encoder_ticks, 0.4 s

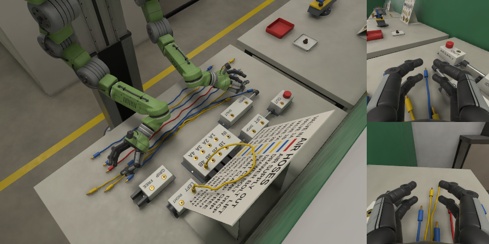R joints -16 -27 66 47 71 117 -33, 463 -331 89, 14 -93 -34, -99 -15 0, 44, tips 18 -30 146, 18 30 146, -18 30 147, -18 -31 147. L joints -14 -34 60 63 85 87 -31, 513 325 91, 48 81 -34, 86 -51 0, 20, tips 18 18 146, 18 -18 147, -18 -18 147, -18 18 147. Torso joints 754. Base. Camera 903 -414 939, -41 38 -83, 69 72 -1
1865,1738,2803,2581,2858,3383,1670,44,18,-30,146,18,30,146,-18,30,147,-18,-31,147,1894,1665,2735,2761,3016,3043,1694,20,18,18,146,18,-18,147,-18,-18,147,-18,18,147,754,0,0,2048

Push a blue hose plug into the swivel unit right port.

1814,1616,2835,2657,2878,3332,1643,67,18,-43,146,18,43,146,-18,43,147,-18,-43,147,1894,1664,2736,2762,3016,3044,1694,20,18,18,147,18,-18,147,-18,-17,146,-18,19,147,754,0,0,2048
